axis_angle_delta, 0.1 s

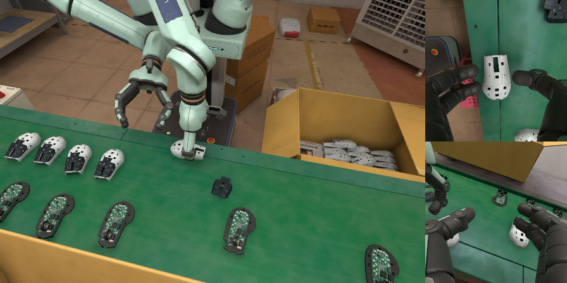R 657 36 116, 93 17 -32, 23 -96 18, 71, tips 0 -48 176, 15 46 178, -15 46 178. L 643 184 41, 0 0 -100, 100 3 0, 49, tips 0 37 159, 15 -35 161, -15 -35 161. Camera 1076 322 582, -64 -12 -76, -22 98 2

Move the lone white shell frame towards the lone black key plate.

right position: 0.0 0.0 0.0; gripper: 7.2; thumb: 0.0 0.0 0.0; index: 0.0 0.0 0.0; middle: 0.0 0.0 0.0
left position: 0.0 0.0 -1.9; rotation: 0.00 0.01 1.00 0.5; thumb: 0.0 0.0 0.0; index: 0.0 0.0 0.0; middle: 0.0 0.0 0.0
